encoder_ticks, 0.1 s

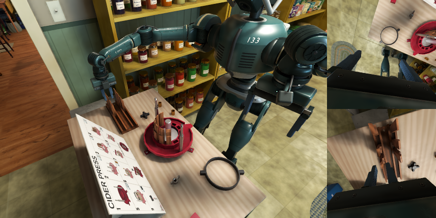R joints 89 47 -96 56 -87 85 -70, 575 -415 903, 0 -1 -100, -98 19 0, 25. L joints 113 59 -89 109 -71 106 -127, 400 269 1096, -1 0 -100, 0 -100 0, 110. Torso joints 369. Base. Camera 828 327 1438, -49 -57 -66, -74 67 -4
3063,2577,957,2680,1058,3009,1252,25,3339,2719,1037,3284,1241,3257,599,110,369,0,0,2048

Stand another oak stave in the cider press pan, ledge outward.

3054,2575,956,2679,1056,2999,1251,25,3339,2719,1037,3283,1241,3257,599,110,369,0,0,2048
